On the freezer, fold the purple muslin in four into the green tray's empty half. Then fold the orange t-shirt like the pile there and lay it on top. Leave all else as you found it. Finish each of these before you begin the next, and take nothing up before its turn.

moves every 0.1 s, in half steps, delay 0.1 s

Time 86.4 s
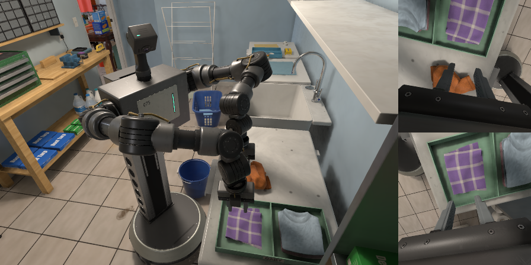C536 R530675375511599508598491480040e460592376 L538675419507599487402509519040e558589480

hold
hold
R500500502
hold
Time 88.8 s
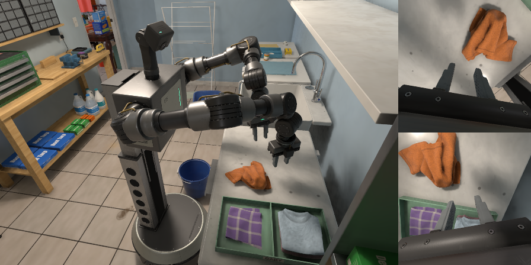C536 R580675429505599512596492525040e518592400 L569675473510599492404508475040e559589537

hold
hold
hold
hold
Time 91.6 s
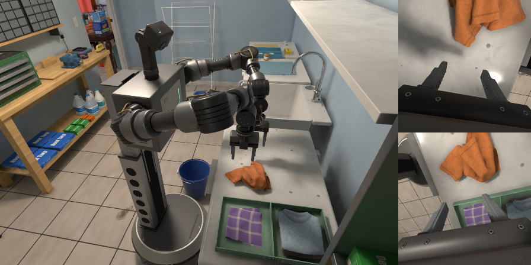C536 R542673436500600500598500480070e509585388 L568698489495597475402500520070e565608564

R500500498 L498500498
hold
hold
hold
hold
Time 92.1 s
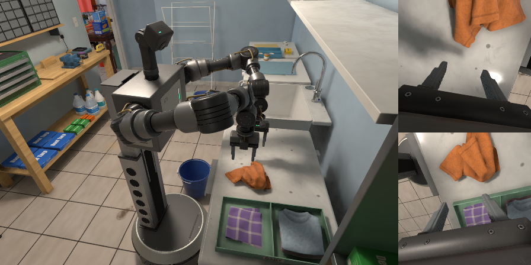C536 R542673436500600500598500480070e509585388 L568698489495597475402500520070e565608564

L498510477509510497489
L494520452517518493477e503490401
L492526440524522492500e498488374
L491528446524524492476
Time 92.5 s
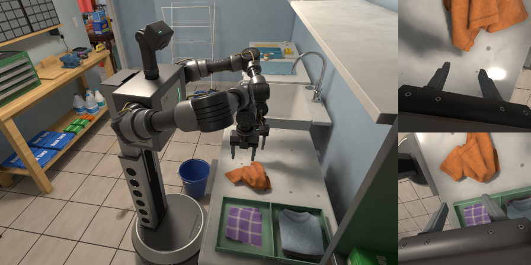C536 R542673436500600500598500480070e509585388 L568700483496598482404501527051e566608555

L493530460524524492500
L497530473522522492500
L497530481515514495500
L497532483507506497500
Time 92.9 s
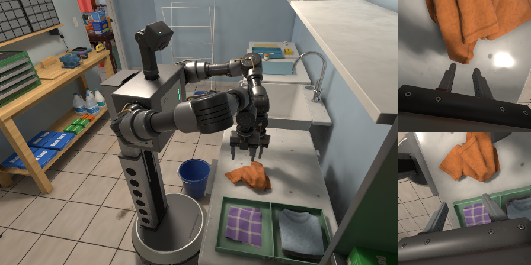C536 R542673436500600500598500480070e509585388 L566706476499600498409500542035e564608533

L496534487
L497532491
L496522497
hold
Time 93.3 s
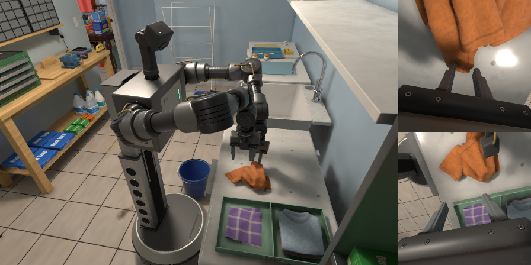C536 R542673436500600500598500480070e509585388 L566713473500600500410500543035e563612527

L500500500
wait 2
L500502500
L500504500
L500506500
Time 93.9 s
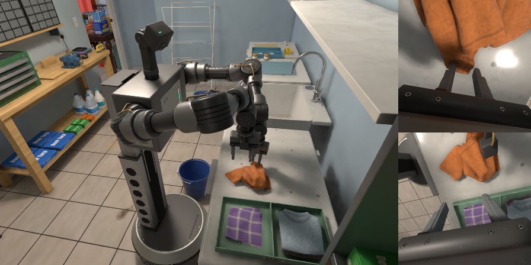C536 R542673436500600500598500480070e509585388 L566713473500600500410500543035e563613527

L500504500
L500506500
L500506500
L500506500
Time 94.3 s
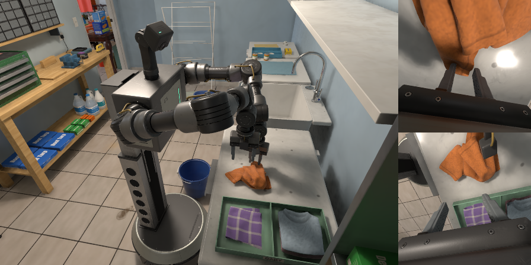C536 R542673436500600500598500480070e509585388 L566714473500600500410500543035e563614527

L500504500
L500506502
L500506502
L500506500500500500494
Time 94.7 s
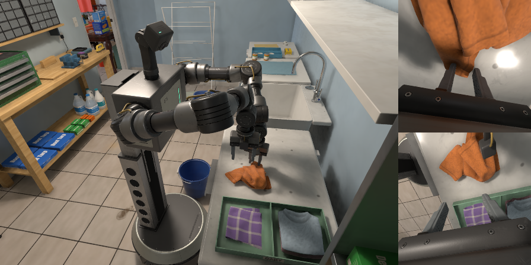C536 R542673436500600500598500480070e509585388 L566716473500600500410500543035e563615526

L500504500
L498506500
L498506500
L500506500500500500492
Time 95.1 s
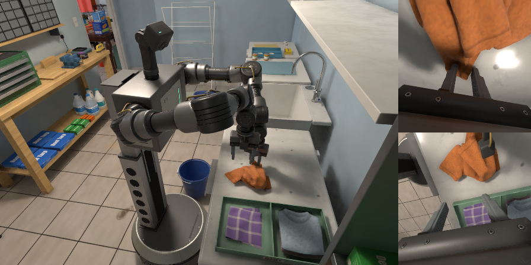C536 R542673436500600500598500480070e509585388 L566717473500600500410500543029e563616526

L500506500
L500506502500500500503
hold
L498506502502500500496
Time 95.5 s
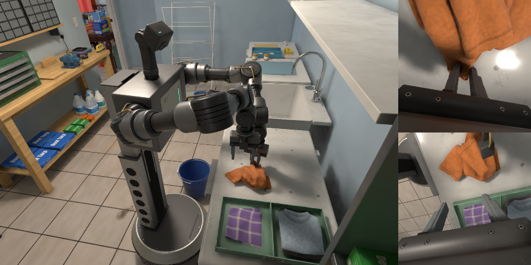C536 R542673436500600500598500480070e509585388 L566717473500600499410501543021e563616526

L500506500
hold
hold
L500504502500500502494
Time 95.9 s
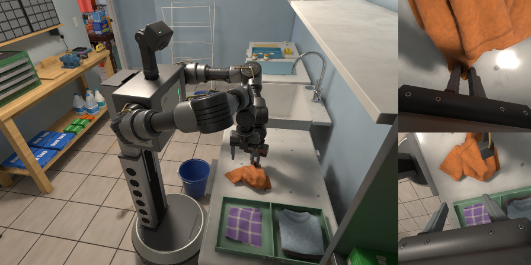C536 R542673436500600500598500480070e509585388 L566717473501600500410501543017e563616526

hold
L498506502
hold
L498506502502500500494
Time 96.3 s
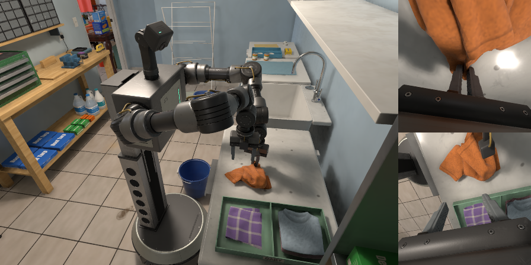C536 R542673436500600500598500480070e509585388 L566717473500600499410501543011e563616526

L500506502502500500494
hold
hold
hold
L498504502500500500490
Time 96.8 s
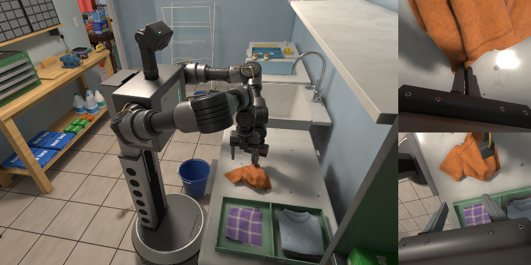C536 R542673436500600500598500480070e509585388 L566717473500600500410501543004e563616526

hold
L500506500
L500506500
hold
hold
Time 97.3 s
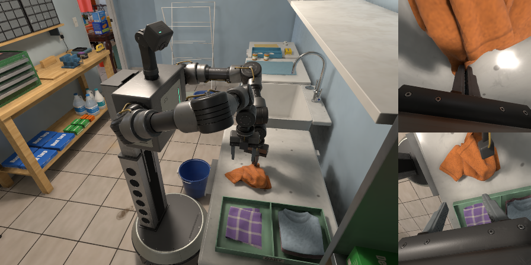C536 R542673436500600500598500480070e509585388 L566717473501600499410501543003e563616526

hold
L508488501502504502500
L518472503502506502500
L526464503500508502500
L528464503500508500500
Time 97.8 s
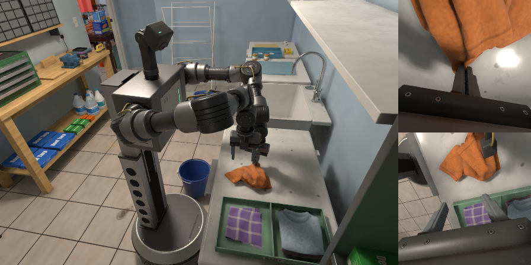C536 R542673436500600500598500480070e509585388 L567715473500600500411500545003e563615526

L530470505500510500500
L532472506500510498500
L535480508501514496500
L539484509501516496500
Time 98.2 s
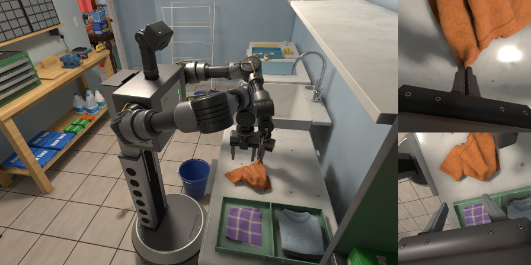C536 R542673436500600500598500480070e509585388 L573708474500600500414500551003e563610528

L545486512499518496500
L545486512499518494500
L544488516499518494500
L544488518501518494500
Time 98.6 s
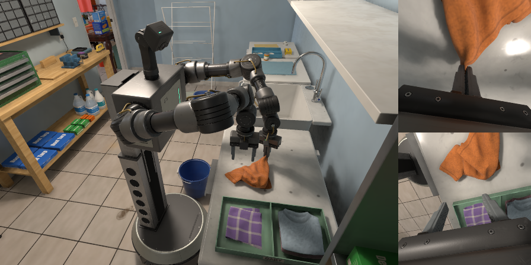C536 R542673436500600500598500480070e509585388 L582705476503600500420503560003e563607529

L541490519499516494500
L537492521499516494500
L532492524499514496500
L530492528501512496500e502488514
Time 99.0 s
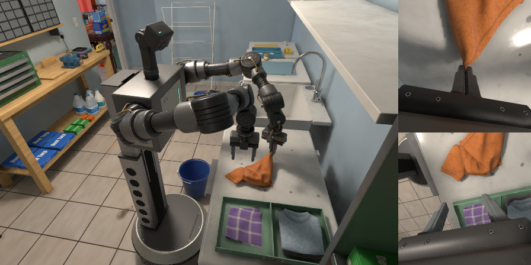C536 R542673436500600500598500480070e509585388 L590704480507600499428506569003e563606531

L529494532501512496500e501486516
L529494533501512494500e503492527
L528494535501512494500e508506536
L528494537501510494500
